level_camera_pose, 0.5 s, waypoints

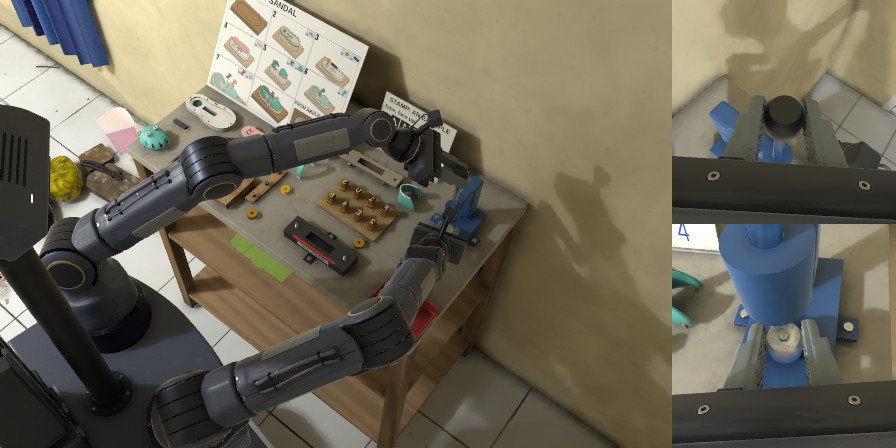R 255 1304 890, 35 57 75, 91 0 -42, 27. L 256 1113 892, 82 57 -6, -7 0 -100, 29. Base. Camera 1354, 0 82 57, 100 0 0
R564826472535557575591500458027 L564778473582557494493500400029 B500500500

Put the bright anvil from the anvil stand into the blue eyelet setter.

R564828472534558574591500458048 L564778473582556494493500400000
